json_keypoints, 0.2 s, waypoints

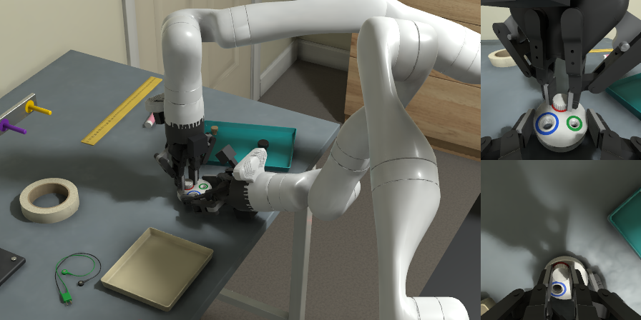R 653 27 844, 0 0 -100, -36 -93 0, 23. L 622 28 821, 93 -1 -37, -1 -100 0, 69. Camera -96 1053 1813, 42 -69 -59, -85 -52 0
{"right": {"points": [652.4, 27.1, 964.2, 660.8, 47.0, 844.2, 645.2, 7.1, 844.1]}, "left": {"points": [509.8, 28.2, 865.1, 621.3, -17.1, 821.2, 621.9, 72.1, 821.3]}}

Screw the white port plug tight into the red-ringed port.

{"right": {"points": [652.3, 27.3, 965.2, 662.8, 41.7, 845.2, 642.8, 12.4, 845.2]}, "left": {"points": [509.6, 28.3, 864.9, 621.0, -12.6, 821.0, 621.5, 67.8, 821.0]}}
